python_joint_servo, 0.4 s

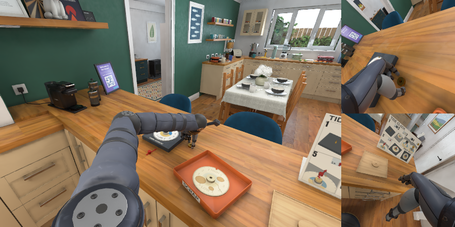R joints 116 29 -82 135 85 -98 105, 368 -50 243, 0 0 -100, 100 0 0, 96, tips 15 -12 123, 21 106 124, 4 106 125, -13 107 122, -28 104 102. L joints 80 73 -93 77 52 -73 89, 529 628 20, 0 0 -100, -27 -96 0, 23, tips 15 -20 124, 15 -73 125, 7 -43 74, -10 -40 66, -21 -39 60. Torso joints 742. Camera 95 80 549, 44 78 -45, 87 -49 0
right.servo_j([2.023, 0.503, -1.438, 2.352, 1.477, -1.717, 1.831])
right.gripper.move(0.096)
right.move_thumb(0.015, -0.012, 0.123)
right.move_index(0.021, 0.106, 0.124)
right.move_middle(0.004, 0.106, 0.125)
right.move_ring(-0.013, 0.107, 0.122)
right.move_little(-0.028, 0.104, 0.102)
left.servo_j([1.398, 1.275, -1.630, 1.353, 0.901, -1.271, 1.554])
left.gripper.move(0.023)
left.move_thumb(0.015, -0.020, 0.124)
left.move_index(0.015, -0.073, 0.125)
left.move_middle(0.007, -0.043, 0.074)
left.move_ring(-0.010, -0.040, 0.066)
left.move_little(-0.021, -0.039, 0.060)
torso.move(0.742)

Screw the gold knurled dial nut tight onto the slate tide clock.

left.servo_j([1.388, 1.268, -1.633, 1.344, 0.897, -1.267, 1.556])
left.gripper.move(0.014)
left.move_thumb(0.015, -0.026, 0.124)
left.move_index(0.015, -0.065, 0.125)
